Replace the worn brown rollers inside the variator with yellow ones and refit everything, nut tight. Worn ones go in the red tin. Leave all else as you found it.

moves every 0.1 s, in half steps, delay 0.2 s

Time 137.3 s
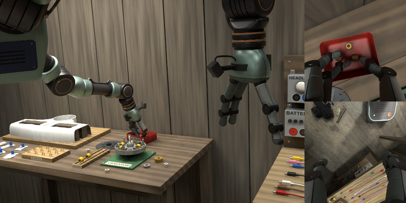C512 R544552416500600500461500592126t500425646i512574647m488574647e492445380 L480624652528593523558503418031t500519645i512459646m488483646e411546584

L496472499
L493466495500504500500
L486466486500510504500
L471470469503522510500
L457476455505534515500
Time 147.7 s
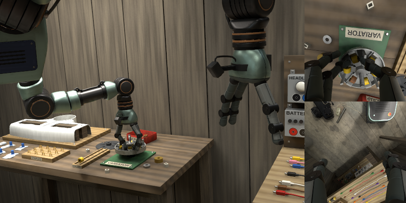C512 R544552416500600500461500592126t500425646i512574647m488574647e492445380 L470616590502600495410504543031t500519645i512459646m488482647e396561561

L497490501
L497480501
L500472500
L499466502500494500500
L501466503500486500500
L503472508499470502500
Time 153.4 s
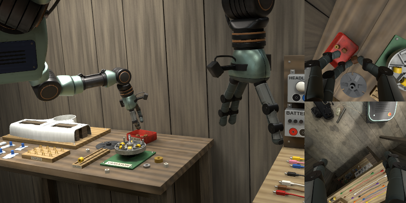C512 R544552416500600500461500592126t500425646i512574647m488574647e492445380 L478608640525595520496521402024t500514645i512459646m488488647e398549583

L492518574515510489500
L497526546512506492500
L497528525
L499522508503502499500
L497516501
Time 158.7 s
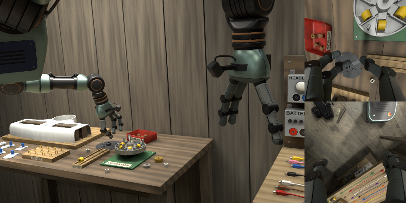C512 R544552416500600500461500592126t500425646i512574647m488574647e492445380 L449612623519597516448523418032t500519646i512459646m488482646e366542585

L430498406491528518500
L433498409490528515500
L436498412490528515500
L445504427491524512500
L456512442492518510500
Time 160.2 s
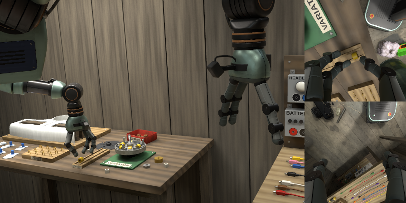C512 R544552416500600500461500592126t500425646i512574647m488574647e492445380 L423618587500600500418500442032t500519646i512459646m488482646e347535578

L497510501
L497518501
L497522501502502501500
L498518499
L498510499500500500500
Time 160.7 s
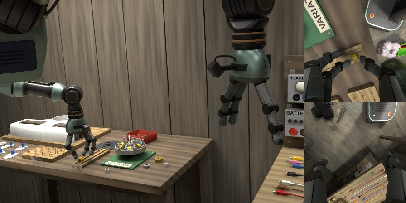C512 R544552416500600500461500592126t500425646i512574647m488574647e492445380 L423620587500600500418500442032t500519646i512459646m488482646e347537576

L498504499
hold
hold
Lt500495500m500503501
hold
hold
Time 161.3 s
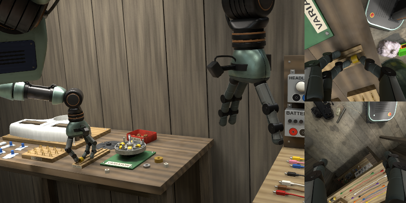C512 R544552416500600500461500592126t500425646i512574647m488574647e492445380 L423623587500600500418500443032t500519646i512459646m488482646e348540573

Lm500505499
hold
hold
Lm500505499
hold
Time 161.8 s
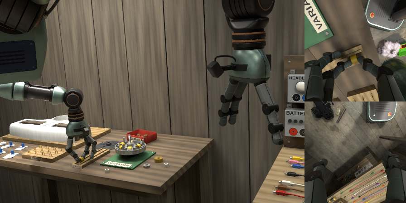C512 R544552416500600500461500592126t500425646i512574647m488574647e492445380 L423623587500600500418500443025t500514646i512459646m488486647e348540573

Lt500498499m500505499
Lm500505498
Lt500497499m500505498
Lt500496499m500506498
hold
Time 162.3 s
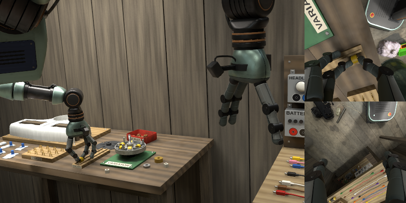C512 R544552416500600500461500592126t500425646i512574647m488574647e492445380 L423623587500600500418500443024t500515646i512459646m488488647e348540573

L498496499
L498490499
L499482502
L501474503500498500500
L512466507500492500500
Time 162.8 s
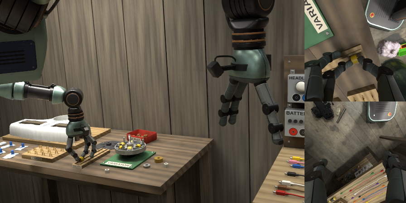C512 R544552416500600500461500592126t500425646i512574647m488574647e492445380 L423622587500600500418500443024t500514646i512459646m488488647e348539574

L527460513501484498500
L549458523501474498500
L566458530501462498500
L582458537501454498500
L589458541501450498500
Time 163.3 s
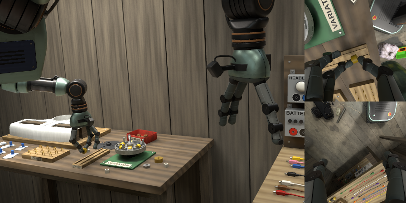C512 R544552416500600500461500592126t500425646i512574647m488574647e492445380 L428613590501600501425501434024t500514646i512459646m488488647e351537580

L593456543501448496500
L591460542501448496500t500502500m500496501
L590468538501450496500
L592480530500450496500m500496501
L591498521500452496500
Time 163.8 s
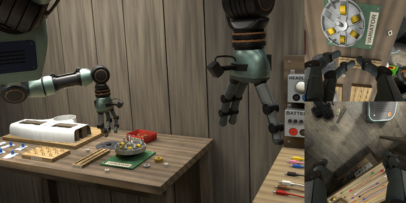C512 R544552416500600500461500592126t500425646i512574647m488574647e492445380 L452603601502600502461502408019t500512645i512459646m488493645e373550579

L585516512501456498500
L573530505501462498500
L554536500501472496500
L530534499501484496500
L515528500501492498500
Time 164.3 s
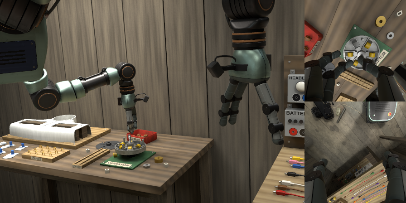C512 R544552416500600500461500592126t500425646i512574647m488574647e492445380 L475604606503600502502502400023t500514645i512459646m488489646e401556571

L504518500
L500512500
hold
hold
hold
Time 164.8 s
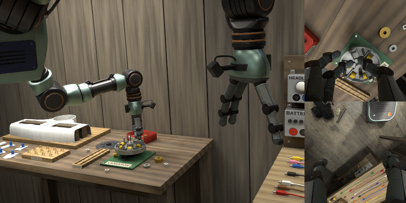C512 R544552416500600500461500592126t500425646i512574647m488574647e492445380 L480611605504600503510502400023t500514645i512459646m488489646e406557568

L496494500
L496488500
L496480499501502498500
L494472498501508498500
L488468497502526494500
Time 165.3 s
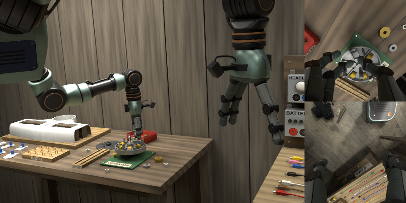C512 R544552416500600500461500592126t500425646i512574647m488574647e492445380 L480610606505600503509502400023t500514645i512459646m488489646e406557568

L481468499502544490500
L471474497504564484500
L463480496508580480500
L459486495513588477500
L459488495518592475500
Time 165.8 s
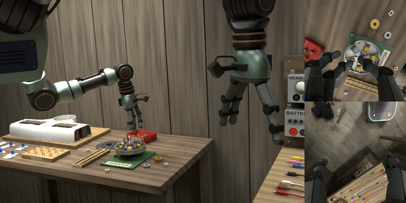C512 R544552416500600500461500592126t500425646i512574647m488574647e492445380 L476602605515599502472506404023t500514645i512459646m488489646e397556572

L461492495523592475500
L459496495527592476500
L459498495531590476500
L462500494534588475500
L460500493539588472500
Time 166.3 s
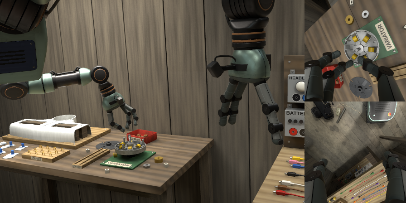C512 R544552416500600500461500592126t500425646i512574647m488574647e492445380 L466600603536593500416533458023t500514645i512459646m488489646e370546582

L459502495543584472500
L464510494545578473500
L465520495544572474500
L472528495540560479500
L475532497534546483500
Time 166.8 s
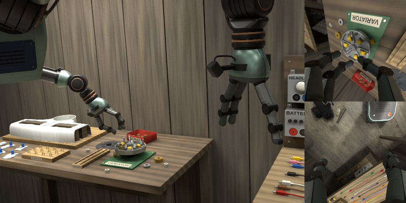C512 R544552416500600500461500592126t500425646i512574647m488574647e492445380 L457602602555583498421553533023t500514645i512459646m488489646e352522593

L480532496530538484500
L480532496529536486500
L482534497529532486500
L482536497529530488500
L484536498529530488500
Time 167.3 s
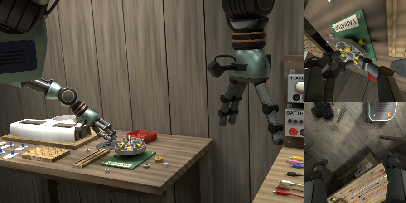C512 R544552416500600500461500592126t500425646i512574647m488574647e492445380 L451611601567574496456544578023t500514645i512459646m488489646e347524588

L484534496528528489500
L486530497523524490500
L488522497518518492500
L494512500510512495500
hold
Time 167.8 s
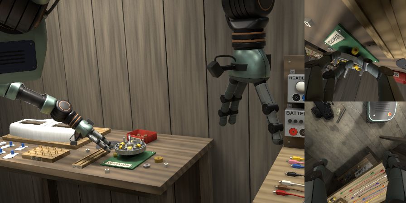C512 R544552416500600500461500592126t500425646i512574647m488574647e492445380 L448620600574567496480528594023t500514645i512459646m488489646e345533579

hold
Lt500503500i500502500m500497500
Lt500508501i500513501m500489500
L496498499m500483503
Li500513500m500481504
Li500511500m500480503
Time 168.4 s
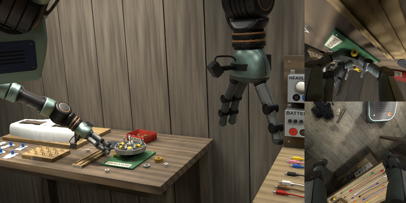C512 R544552416500600500461500592126t500425646i512574647m488574647e492445380 L447621600574567495483526595026t500517645i512462647m488486646e345534577

Lm500480501
Lm500480500
Lm500480499
Lm500480497
Lm500482497
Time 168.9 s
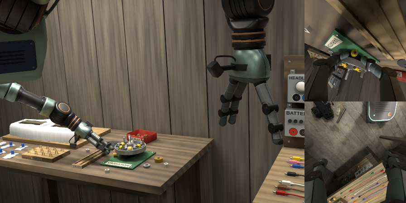C512 R544552416500600500461500592126t500425646i512574647m488574647e492445380 L447621600574567495483526595038t500522646i512478647m488455650e345534577

Lm500486497
Lm500490498
Lm500492498
Lm500497499
L503502499m500497499
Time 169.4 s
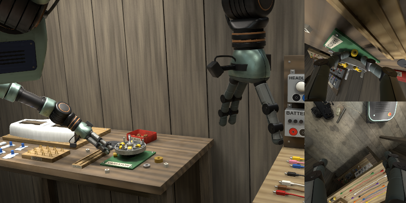C512 R544552416500600500461500592126t500425646i512574647m488574647e492445380 L447621600574567495483526595050t500522646i512479647m488432647e345534577

L505506498500498500500
L510510495500494500500
L515512495502494501500m500498500
L519512497503494499500
L519512497500496500500m500498500
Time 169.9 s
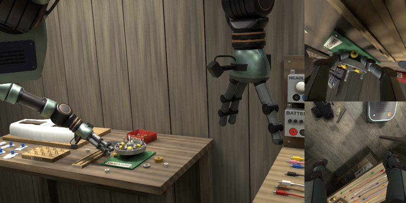C512 R544552416500600500461500592126t500425646i512574647m488574647e492445380 L448622600574567496482526595053t500522646i512479647m488426646e346537575

L516510498500496500500m500498499
L513506499500498500500
L511502500
L507502498t500502500
Lt500503499
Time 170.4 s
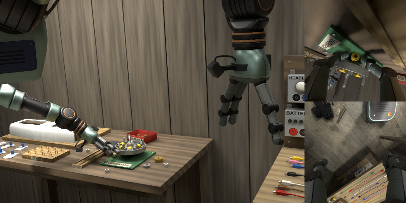C512 R544552416500600500461500592126t500425646i512574647m488574647e492445380 L453625600574567500478525594054t500521646i512479647m488422645e349543571

L500500500t500504499
hold
Lt500504501
Lt500505501i500503500
Lt500498502
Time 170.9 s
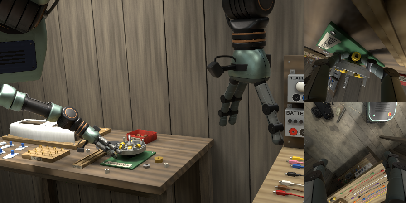C512 R544552416500600500461500592126t500425646i512574647m488574647e492445380 L455625599574567500478525594056t500523644i512479647m488422645e350544570

Li500504500
Li500504500
Li500504500
Li500504500
hold
hold
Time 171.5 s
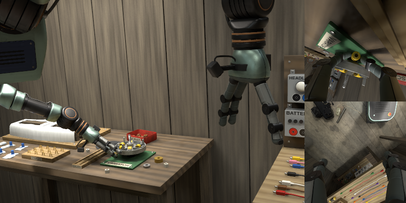C512 R544552416500600500461500592126t500425646i512574647m488574647e492445380 L454625600574567500478525594051t500521646i512484647m488422645e350544570

hold
hold
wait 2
L494498498
L488496497
L483496500
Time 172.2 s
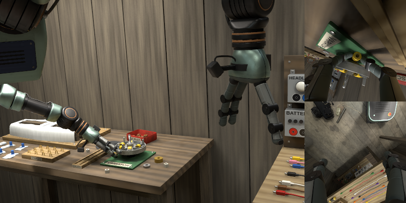C512 R544552416500600500461500592126t500425646i512574647m488574647e492445380 L454625600574567500478525594050t500521646i512486647m488422645e350544570

L476494501499496502500t500499500
L473492502499492502500
L476490501498486506500
L480486503497482507500
L481484503497478507500
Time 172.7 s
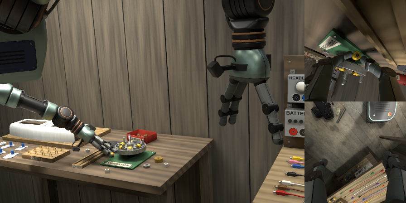C512 R544552416500600500461500592126t500425646i512574647m488574647e492445380 L450624600574568501475525594049t500520646i512486647m488422645e347540572

L483486504498476506500
L486486503498474506500
L486488503500474506500
L485488505500474504500
L485490505499472504500
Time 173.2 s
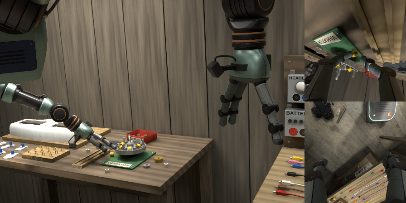C512 R544552416500600500461500592126t500425646i512574647m488574647e492445380 L445621601567573515454525586049t500520646i512486647m488422645e342535574

L480490507499462504500
L475494509500448504500
L471496512504442500500
L471498512508440497500
L470502510509442493500
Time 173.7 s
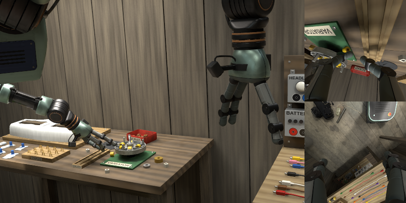C512 R544552416500600500461500592126t500425646i512574647m488574647e492445380 L441619603557575533431523568049t500520646i512486647m488422645e340535570

L473504509511446489500
L479506509510458491500
L484504507507472492500
L490502503504486495500
L496500500
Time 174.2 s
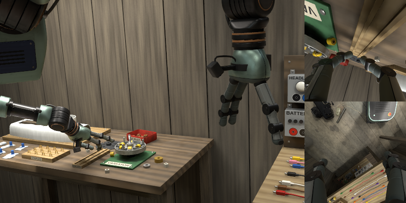C512 R544552416500600500461500592126t500425646i512574647m488574647e492445380 L433620607537568563407525528049t500520646i512486647m488422645e342546551

hold
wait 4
L499500502
hold
hold
hold
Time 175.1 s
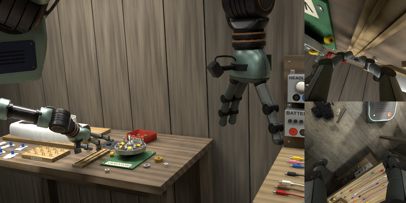C512 R544552416500600500461500592126t500425646i512574647m488574647e492445380 L433620607536567565407526525049t500520646i512486647m488422645e342548549

L503496499498506506500
L508490497496514511500
L517484496491528518500
L523480496486544525500
L531480493483560528500
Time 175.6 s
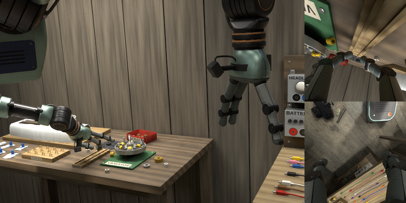C512 R544552416500600500461500592126t500425646i512574647m488574647e492445380 L434619607536570561407521531049t500520646i512486647m488422645e342547551

L535484492483568528500
L535494492483570521500
L533504492485568516500
L530510490487562510500
L527514491487562506500
